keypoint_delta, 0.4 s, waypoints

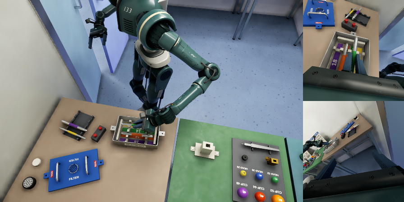R -384 846 1004, -6 36 -93, -89 39 21, 110. L -107 906 448, -76 64 10, 13 0 99, 12. Base. Camera 1840, -2 83 55, 100 3 0

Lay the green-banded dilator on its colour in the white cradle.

L501536502496498489500498512 B500500500
